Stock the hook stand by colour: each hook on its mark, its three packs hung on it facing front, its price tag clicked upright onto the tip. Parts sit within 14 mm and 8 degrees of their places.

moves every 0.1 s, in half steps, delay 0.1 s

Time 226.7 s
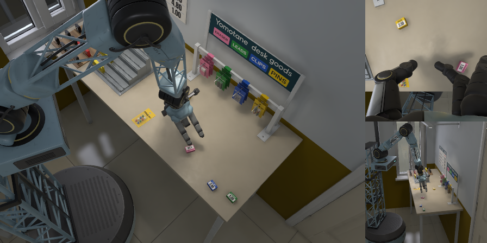C560 R504787426505597523555517418043t500466675i530624658m500532678r470625656e482610378

R384534534457484534500e523550579
R393532531458484529500e519554591
R407528525461486524500i500501499
R422520521466488520500
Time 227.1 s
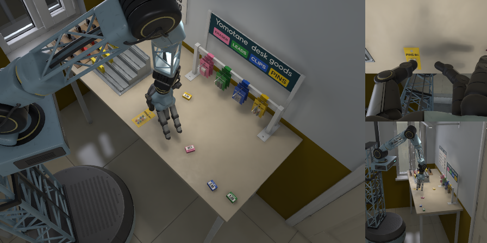C560 R480794432482598494560506421043t500466675i530624658m500532678r470625656e486618393

R438516515473490515500
R456512511480492511500
R473508508488494506500
R488504504
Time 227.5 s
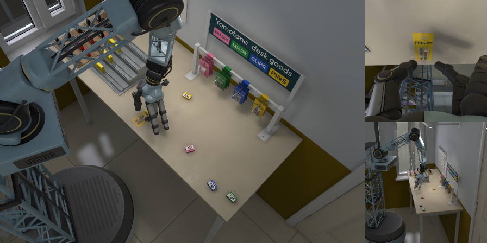C560 R467797435473592473565498424043t500466675i530623658m500532678r470625656e487626408

hold
hold
hold
hold
R500516500498500499500
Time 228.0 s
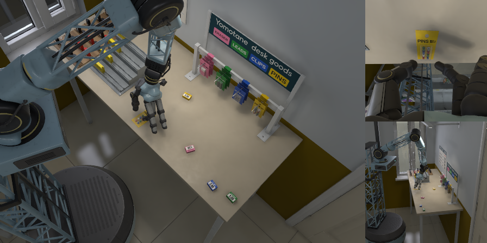C560 R465797435472591471567497425043t500466675i530623658m500532678r470625656e487627410

R500530500
R500538500e512534514
R503536500t500501501m500499500
R501530498t500501500i500501499m500496499r500499501
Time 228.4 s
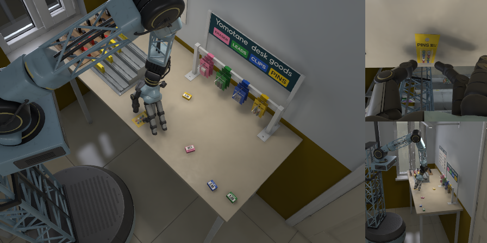C560 R465801435472591470567496425043t500466675i530623658m500532678r470625656e488632412

R500522500t500504499i500499501m500492498r500497503
R499512502t500501500i500501498m500499500r500500501
Ri500502498
Ri500503497m500504501
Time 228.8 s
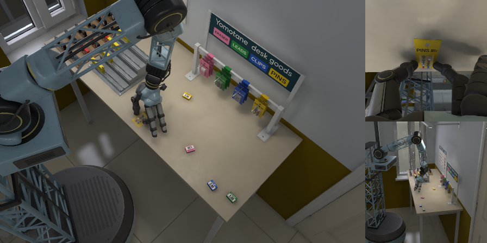C560 R465806435472591471567497426035t500468675i530622659m500527677r470623658e489635413

Ri500505496
R501506498i500503497m500498500
R501502498t500503501m500495500
R501500498i500501499
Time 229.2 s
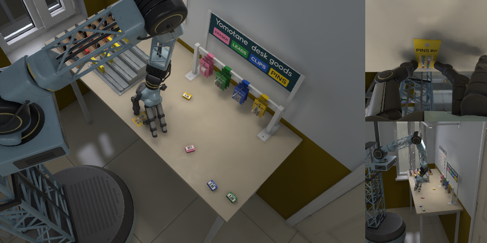C560 R465806435471591471567497426039t500468675i530624658m500530678r470624657e490635413

R500498500m500495500
R501500498t500505500m500495500
Rt500505500m500495500
Rt500501500m500499500
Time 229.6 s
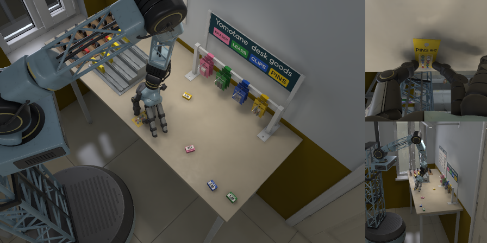C560 R465806435472591471567497425031t500470676i530625657m500524678r470624657e489635413

R500498500t500504499i500497502m500495498r500498501
R503480500t500507498i500493506m500490496r500495505
R508460499504502498500t500508497i500493506m500487495r500493506
R529450493513504492500t500505498i500492506m500492497r500492506e489444449
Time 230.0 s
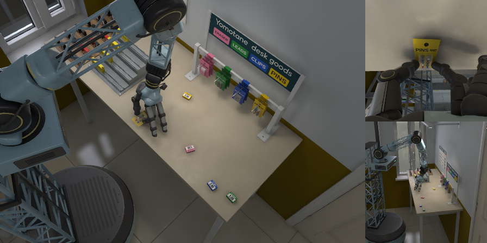C560 R465805435472591470567496425029t500471676i530622659m500523678r470622659e489634413

R552454485524506487500t500505498i500492506m500493498r500492506
R576460478531508483500t500504499i500492506m500495499r500492506
R592464476539510479500t500505499i500492505m500493499r500492505
R607466472547510472500t500506499i500492505m500492498r500492505
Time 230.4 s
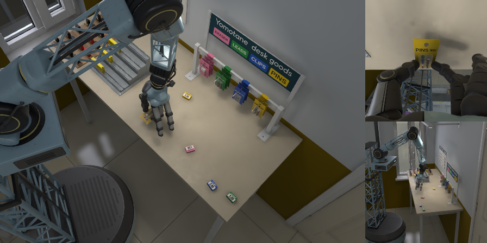C560 R478795433481597488563503422029t500471676i530612667m500523678r470612667e486621400

R618468470550510467500t500507499i500492505m500490497r500492505
R624468469548508463500t500508498i500492505m500489496r500492505
R623472471545506460500i500492504m500487496r500492504
R624474472544504458500e495490482
